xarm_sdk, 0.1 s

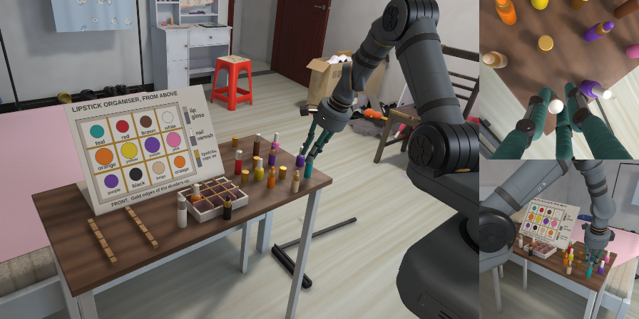R 643 -161 843, 31 6 -95, 93 17 31, 24. Base. Camera -10 655 1375, 68 -55 -48, -60 -80 6
arm.set_servo_cartesian([643.2, -161.4, 843.3, 161.8, -0.3, 100.4])
arm.set_gripper_position(162)
base.move(0.0, 0.0, 0.0)

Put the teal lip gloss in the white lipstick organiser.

arm.set_servo_cartesian([644.1, -155.9, 870.3, 161.8, -0.3, 99.8])
arm.set_gripper_position(112)
base.move(0.0, 0.3, 0.0)
